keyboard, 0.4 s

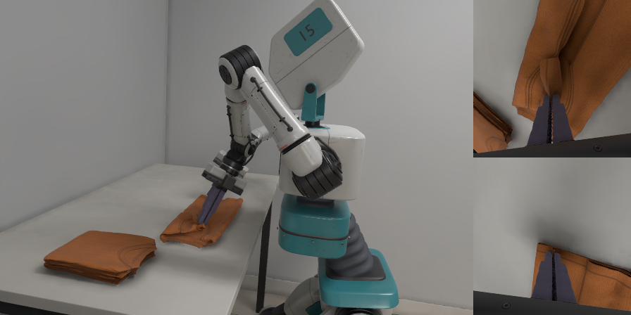R -75 403 1355, -50 86 10, 84 51 -17, 2. L -80 394 1039, -42 89 -17, 82 45 35, 4. Base. Camera 1213, 1 18 98, 100 -6 0

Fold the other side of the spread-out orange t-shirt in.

R> d11 r7 s2 l2 z27 L> d12 r5 w5 l1 z28
